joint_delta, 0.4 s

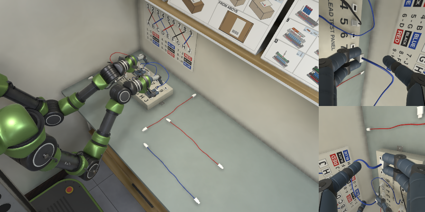R joints -17 17 112 153 44 22, 713 -96 202, 74 -1 -67, -67 3 -74, 35, tips 0 -27 145, 12 25 147, -12 25 147. L joints -17 23 97 142 35 34, 773 86 180, 77 4 -63, 63 6 77, 36, tips 0 27 146, 12 -26 146, -12 -25 146. Torso joints 519. Base. Camera 63 -851 1218, 43 49 -76, 75 -66 0

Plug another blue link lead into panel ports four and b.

R500500500500500500499t500500500i500499500m500502501 L500500500500500500501t500501500i500498501m500501500 B509512500
